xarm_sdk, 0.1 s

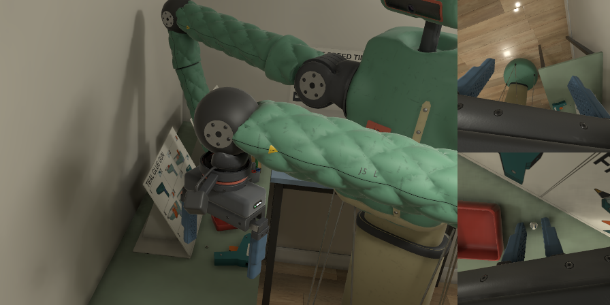R 29 -637 837, 0 1 -100, -29 -96 -1, 24. L 797 -26 1415, 0 0 -100, 0 -100 0, 110. Base. Camera 1273 329 1888, -71 -53 -46, -62 79 5
right.set_servo_cartesian([28.9, -637.2, 836.5, -179.6, 0.0, -17.0])
right.set_gripper_position(185)
left.set_servo_cartesian([797.3, -25.6, 1415.4, -179.9, 0.1, 0.0])
left.set_gripper_position(850)
base.move(0.0, 0.0, 0.0)

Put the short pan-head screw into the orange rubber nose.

right.set_servo_cartesian([28.8, -637.3, 836.4, -179.6, 0.0, -17.0])
right.set_gripper_position(36)
left.set_servo_cartesian([797.3, -25.7, 1415.3, -179.8, 0.1, 0.0])
base.move(0.1, 0.0, 0.0)
